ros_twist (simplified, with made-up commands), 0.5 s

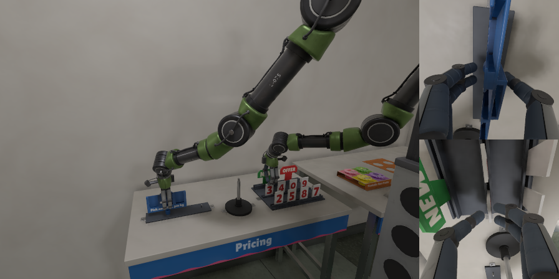R 485 142 837, 0 0 -100, -100 -9 0, 14, tips 0 -16 145, 12 15 147, -12 15 147. L 453 656 803, 0 0 -100, 100 9 0, 38, tips 0 28 145, 12 -27 147, -12 -27 147. Base. Camera -411 597 1337, 95 -16 -27, -18 -98 -3

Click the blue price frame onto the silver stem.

right_twist: {linear: {x: 0.000, y: 0.000, z: -0.015}, angular: {x: 0.00, y: 0.00, z: 0.00}}
right_gripper: {position: 0.014}
right_thumb: {thumb_x: 0.000, thumb_y: 0.000, thumb_z: 0.000}
right_index: {index_x: 0.000, index_y: 0.000, index_z: 0.000}
right_middle: {middle_x: 0.000, middle_y: 0.000, middle_z: 0.000}
left_twist: {linear: {x: 0.000, y: -0.001, z: -0.015}, angular: {x: 0.00, y: 0.00, z: 0.00}}
left_gripper: {position: 0.038}
left_thumb: {thumb_x: 0.000, thumb_y: 0.000, thumb_z: 0.000}
left_index: {index_x: 0.000, index_y: 0.000, index_z: 0.000}
left_middle: {middle_x: 0.000, middle_y: 0.000, middle_z: 0.000}
cmd_vel: {linear: {x: 0.000, y: 0.000}, angular: {z: 0.000}}
